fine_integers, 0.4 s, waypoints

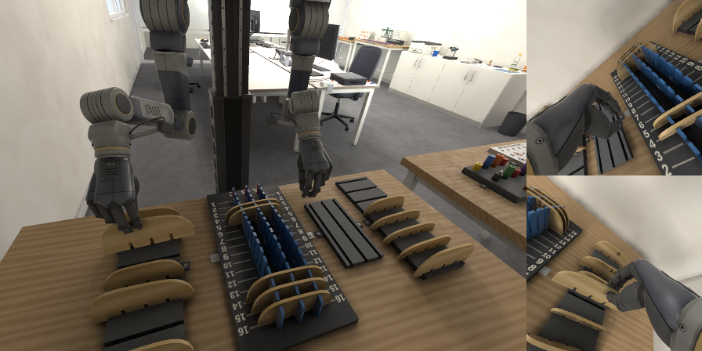R 468 -336 136, 3 0 -100, 100 -4 3, 1, tips 15 39 124, 25 54 126, 7 55 125, -10 40 60, -21 40 55. L 438 84 114, 6 -3 -100, -100 6 -6, 14, tips 15 -33 124, 23 -62 126, 6 -62 126, -10 -41 65, -21 -39 59. Base. Camera 877 -217 517, -76 30 -58, 33 94 6
46835,-33583,13604,22455,21601,314,84,1517,3892,12388,2464,5411,12551,706,5541,12526,-971,4040,6049,-2112,3990,5502,43773,8362,11419,-21379,22686,-973,1388,1510,-3264,12440,2344,-6152,12552,613,-6152,12551,-974,-4100,6454,-2137,-3928,5889,0,0,0

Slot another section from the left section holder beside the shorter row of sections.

48416,-27332,20151,22482,21626,304,0,1705,5580,11702,2206,4470,12186,560,4853,12141,-971,4140,5749,-2127,4117,5191,45433,17078,11349,-21304,22766,-1089,1422,1512,-3244,12444,2346,-6151,12550,610,-6160,12549,-974,-4032,6534,-2135,-3912,5984,-2,2,0
